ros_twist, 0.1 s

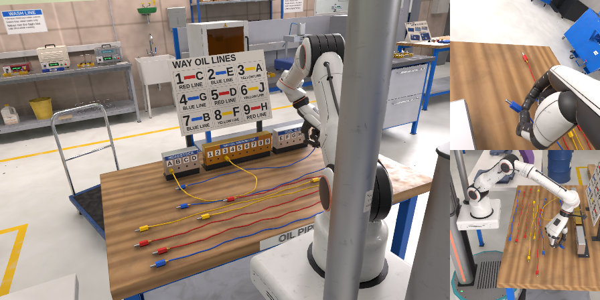R 572 -381 51, 11 5 -99, -82 -56 -11, 0, tips 24 57 155, 27 75 157, 9 64 90, -15 61 80, -31 59 73. Base. Camera -312 472 590, 82 -41 -41, -47 -88 -6

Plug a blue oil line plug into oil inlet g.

twist: {linear: {x: -0.041, y: 0.029, z: 0.016}, angular: {x: -0.04, y: 0.11, z: 0.76}}
gripper: {position: 0.000}
thumb: {thumb_x: 0.000, thumb_y: 0.000, thumb_z: 0.000}
index: {index_x: 0.000, index_y: 0.000, index_z: 0.000}
middle: {middle_x: 0.000, middle_y: 0.000, middle_z: 0.000}
ring: {ring_x: 0.000, ring_y: 0.000, ring_z: 0.000}
little: {little_x: 0.000, little_y: 0.000, little_z: 0.000}
cmd_vel: {linear: {x: 0.000, y: 0.000}, angular: {z: 0.00}}
